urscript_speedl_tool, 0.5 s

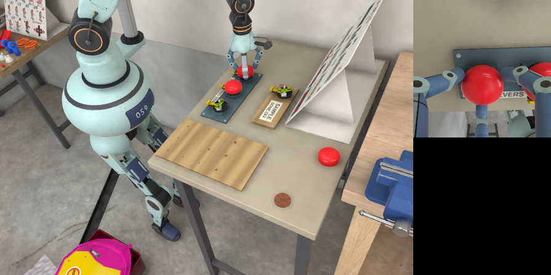R 28 703 974, 0 100 0, -90 0 -44, 57, tips 0 -36 146, 32 19 146, -33 18 146. Base. Camera 744, -11 72 68, 99 16 0

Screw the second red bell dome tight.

speedl(in_tool([0.001, 0.000, -0.001, 0.00, 0.01, -2.06]), a=5)
rq_move(143)
set_thumb([0.000, -0.004, 0.000])
set_index([0.000, 0.000, 0.000])
set_middle([0.000, 0.000, 0.000])
set_base([0.000, 0.000, 0.000])
